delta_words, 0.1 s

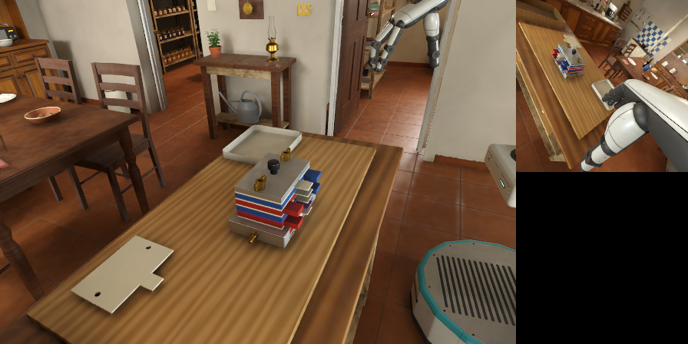R 419 248 980, 0 100 0, -100 0 -3, 136, tips 21 -16 175, 30 149 177, 6 149 178, -18 150 173, -40 147 146. Base. Camera 566, -3 52 85, 100 5 0

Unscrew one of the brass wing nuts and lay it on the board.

R right 1 away 1t500500500i500500500m500500500r500500500l500500500 B501523472
